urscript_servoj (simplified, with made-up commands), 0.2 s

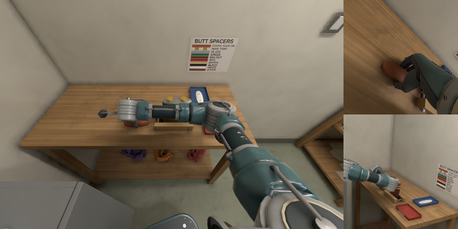R joints 67 21 -80 96 32 -89 84, 590 25 835, 0 -1 -100, 98 -21 1, 37, tips 15 19 124, 21 71 125, 4 71 125, -13 69 122, -27 86 110. Torso joints 646. Base. Head -18 48. Camera 137 -17 1365, 63 -21 -75, -30 -95 1
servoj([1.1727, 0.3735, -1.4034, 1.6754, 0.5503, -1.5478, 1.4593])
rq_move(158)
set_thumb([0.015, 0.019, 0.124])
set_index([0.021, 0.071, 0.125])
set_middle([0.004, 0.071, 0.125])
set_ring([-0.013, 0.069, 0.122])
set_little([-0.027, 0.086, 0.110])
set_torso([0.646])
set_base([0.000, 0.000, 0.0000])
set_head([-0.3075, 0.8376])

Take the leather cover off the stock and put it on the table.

servoj([1.1709, 0.3718, -1.4048, 1.6723, 0.5498, -1.5459, 1.4595])
rq_move(157)
set_thumb([0.015, 0.018, 0.124])
set_index([0.021, 0.072, 0.125])
set_middle([0.004, 0.072, 0.125])
set_ring([-0.013, 0.070, 0.122])
set_little([-0.027, 0.087, 0.111])
set_head([-0.3058, 0.8370])
